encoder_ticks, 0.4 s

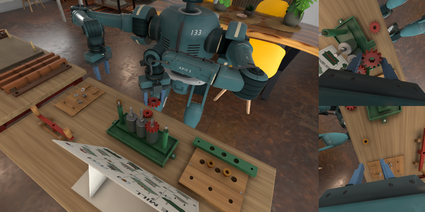R joints 100 78 -87 132 -80 98 -26, 319 -298 988, 0 1 -100, 99 -16 0, 46. L joints 95 14 -85 104 96 -95 -50, 374 -14 980, 0 0 -100, -64 77 0, 56. Torso joints 359. Base. Camera 846 181 1475, -66 -24 -72, -38 92 5
3190,2941,1057,3552,1143,3162,1752,46,3127,2208,1078,3227,3140,972,1480,56,359,0,0,2048

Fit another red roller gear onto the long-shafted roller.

3192,2941,1059,3551,1146,3165,1752,46,3185,2159,1108,3086,3188,928,1540,46,357,0,0,2048
